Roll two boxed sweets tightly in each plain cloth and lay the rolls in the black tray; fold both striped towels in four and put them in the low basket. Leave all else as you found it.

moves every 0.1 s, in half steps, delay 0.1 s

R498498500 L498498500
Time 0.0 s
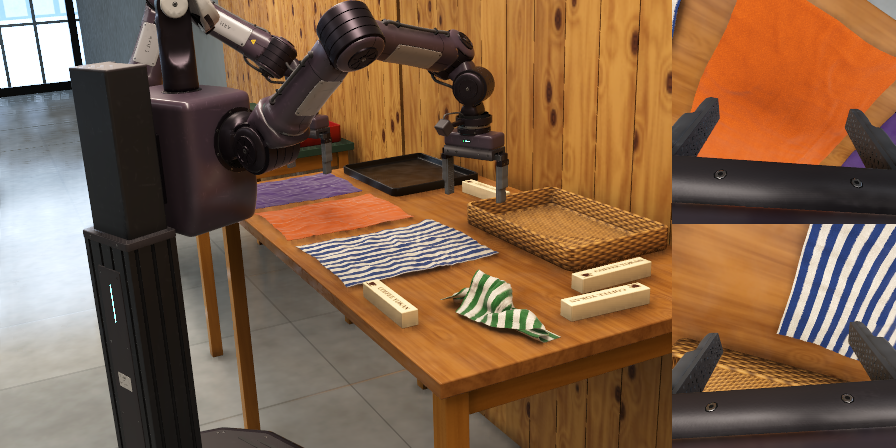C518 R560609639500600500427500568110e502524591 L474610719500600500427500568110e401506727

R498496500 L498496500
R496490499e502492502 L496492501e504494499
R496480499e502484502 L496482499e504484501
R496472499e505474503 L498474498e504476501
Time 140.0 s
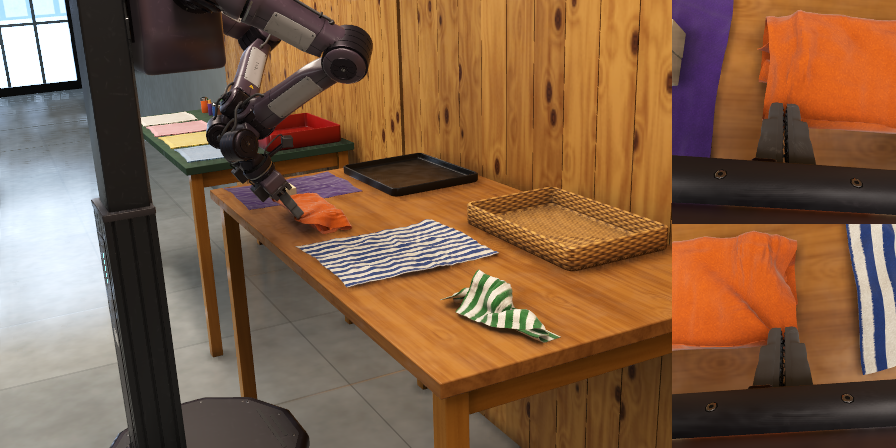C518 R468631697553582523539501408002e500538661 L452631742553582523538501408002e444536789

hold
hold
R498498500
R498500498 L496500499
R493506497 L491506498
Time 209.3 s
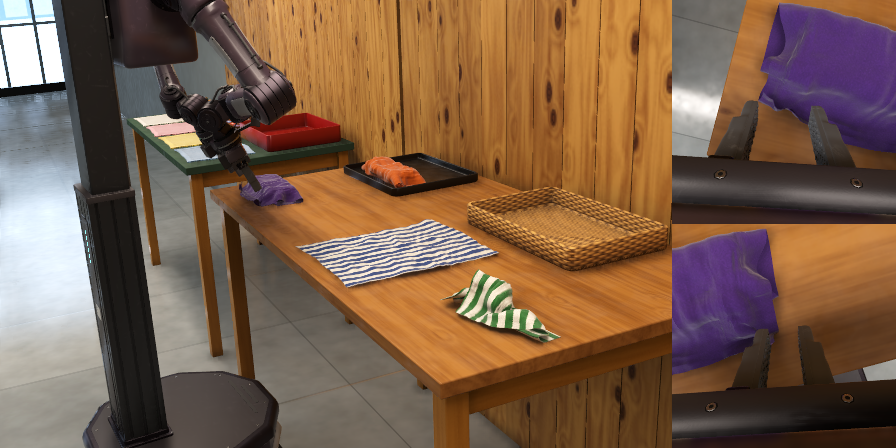C518 R439629757540591510520502402024e458560681 L419629804538589527558500419044e359539856

R519480480497526515500 L507484493492472510500
R518486478498524513500 L507488495494474509505
R517490483500524510500 L509494494493476507500
R518494485499524506503 L511498496493476505504
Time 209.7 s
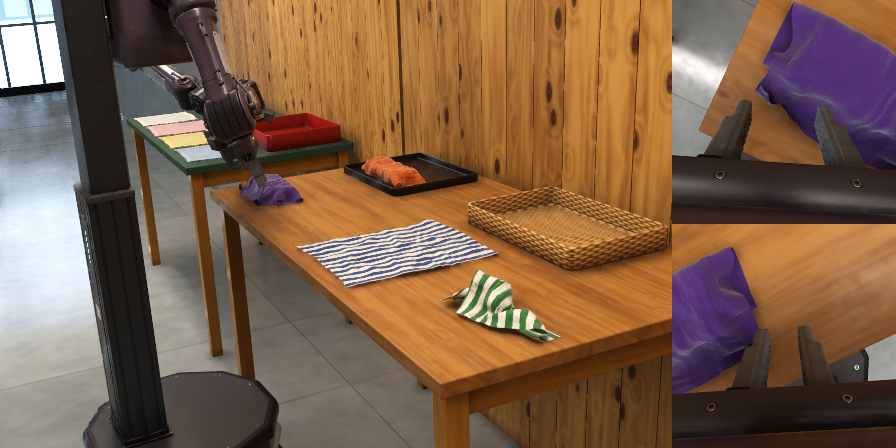C518 R443626752530595501501501400024e439566669 L421626803525593528574501432055e346546848

R518494485501524506500 L513498494494474503500
R518494487503526506500 L515498491494474503505
R518496487503526506500 L517498491492474503500
R519496484503526506500 L517500491492474503504
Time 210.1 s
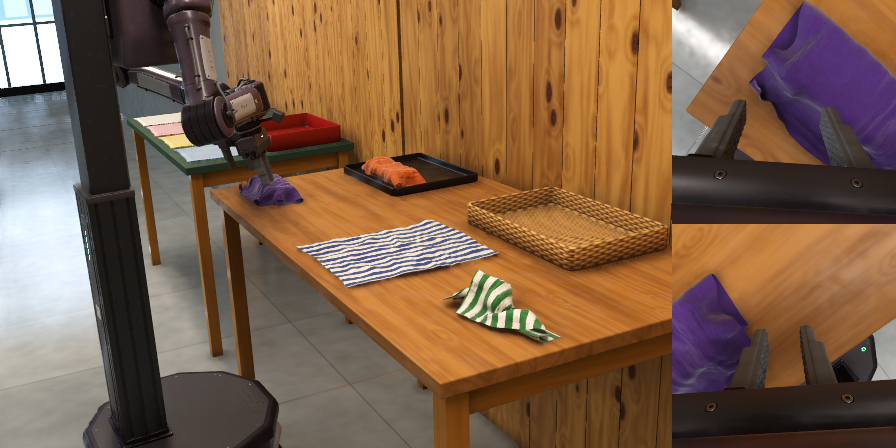C518 R447625750525597496481501402027e427568666 L424626802516595527585500448064e340556836

R519496484503528506500 L517498491492474501500
R520496486503528506500 L518498489490474502505
R522496488505528505500 L518500489490472502500
R522496488505528505500 L518500489492472499504
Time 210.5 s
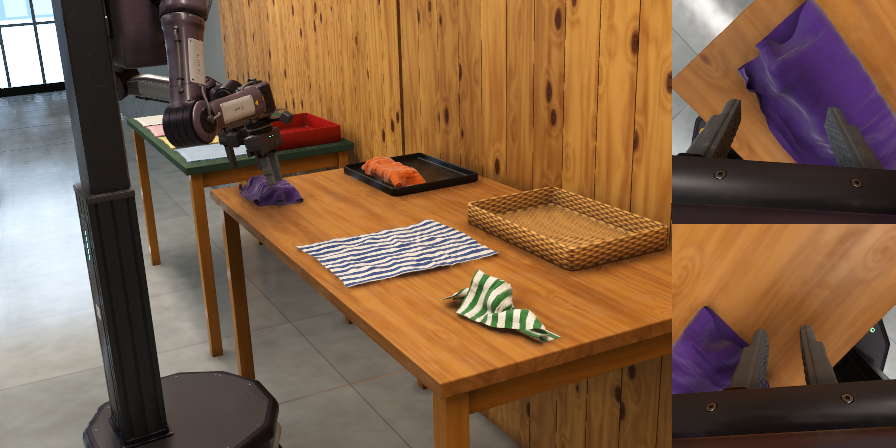C518 R452624746519598494461502408027e418569667 L428626800509597522594499466073e340563824

R522496488505528505500 L520498488492474499500
R520496488505528505500 L520498488492474499505
R520496488505528505500 L523498490492472499500
R522498488505528505500 L523498490490474500504
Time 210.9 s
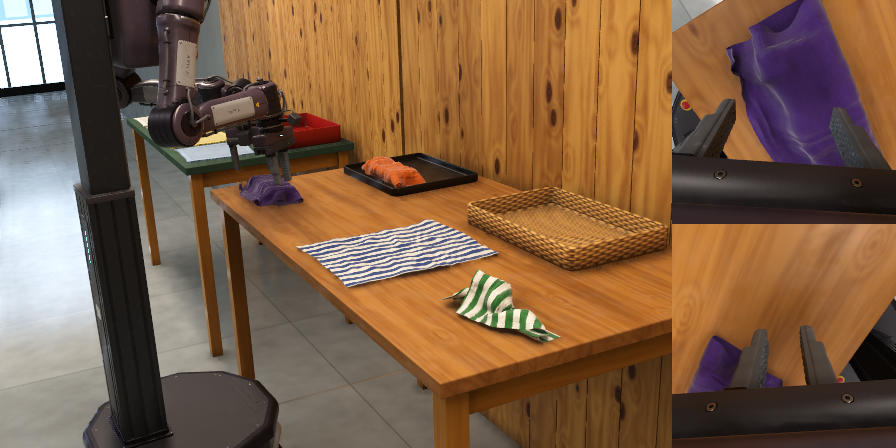C518 R456623744514599494444503417027e409570670 L432626797505598518599497484082e343568815

R522498488505528505500 L520498488490476500500
R520498488505528505500 L518500489492474499505
R518498489505526505500 L521498490492474499500
R519496491503526504500 L519498491492476499504
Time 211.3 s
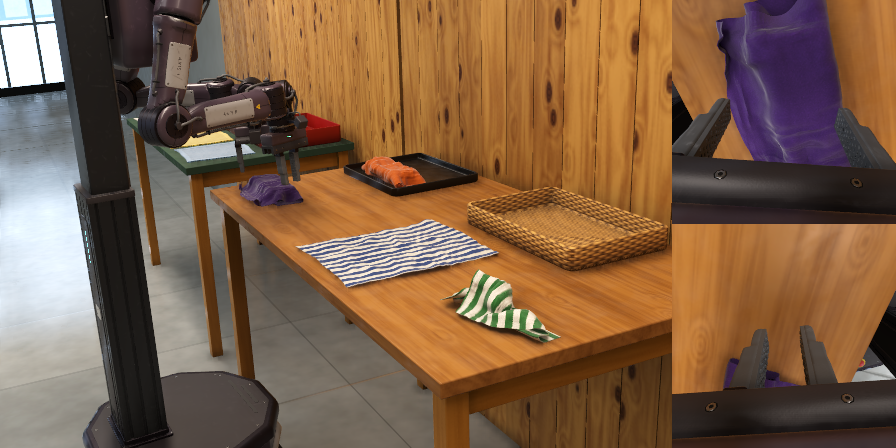C518 R462623742508600496426503433027e403570676 L437626795502599511600497507091e347571807

R519496491503524504500 L518498489492478499500
R519498491505522505500 L517500491492480499505
R517498491505522505500 L515500491494480499500
R515496493503522504500 L513498492494480499504
